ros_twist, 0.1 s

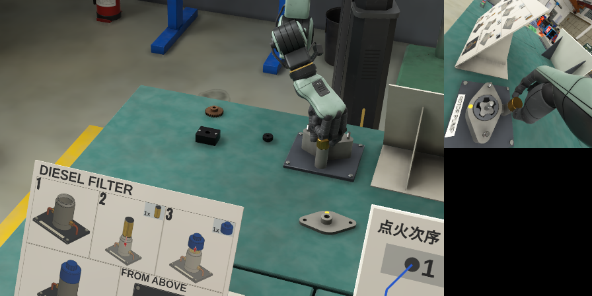R 42 448 94, 0 0 -100, -66 75 0, 11, tips 10 35 149, 29 75 150, 8 54 84, -13 51 75. Base. Camera 312 1957 1099, -1 -82 -57, -100 0 2

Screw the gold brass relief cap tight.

twist: {linear: {x: 0.000, y: 0.000, z: 0.000}, angular: {x: 0.00, y: 0.00, z: 0.00}}
gripper: {position: 0.000}
thumb: {thumb_x: 0.014, thumb_y: 0.001, thumb_z: -0.001}
index: {index_x: -0.012, index_y: 0.005, index_z: 0.001}
middle: {middle_x: 0.000, middle_y: 0.000, middle_z: 0.000}
ring: {ring_x: 0.000, ring_y: 0.000, ring_z: 0.000}
cmd_vel: {linear: {x: 0.000, y: 0.000}, angular: {z: 0.00}}
